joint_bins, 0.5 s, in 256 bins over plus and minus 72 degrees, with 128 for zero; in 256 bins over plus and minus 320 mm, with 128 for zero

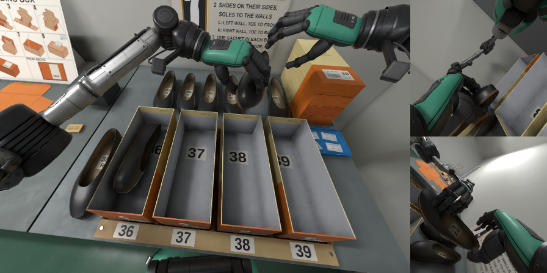R joints 87 83 -67 109 144 -37 -74, 554 -229 229, 52 40 -75, 23 78 58, 65, tips 15 6 125, 21 85 126, 4 85 125, -13 86 121, -28 88 109. L joints 81 16 -60 79 127 -68 -72, 469 -139 184, -14 -58 -80, 44 69 -58, 30, tips 17 -24 124, 22 -68 125, 5 -70 125, -13 -68 122, -28 -65 110. Torso joints 173. Base. Head -5 41. Camera 176 -7 407, 60 -6 -80, -8 -100 2

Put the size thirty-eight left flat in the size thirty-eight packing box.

144 104 114 116 91 120 154 167 128 128 128 128 128 128 128 128 128 128 128 128 128 128 128 153 160 116 178 115 118 186 39 128 128 128 128 128 128 128 128 128 128 129 128 128 128 128 128 128 128 128 128 128
